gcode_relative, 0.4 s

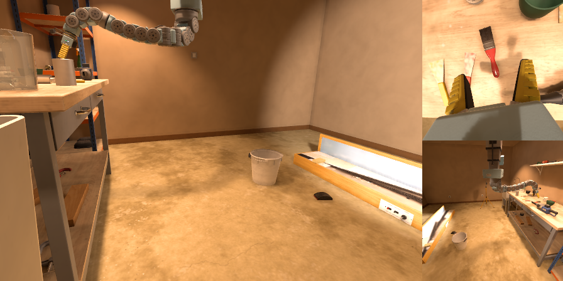R 467 -693 1001, 21 -36 -91, -86 -50 0, 92. Base. Camera 1865 191 929, -96 0 -27, -1 100 2

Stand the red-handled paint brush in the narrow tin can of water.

G91 G1 X1.7 Y3.9 Z-48.7
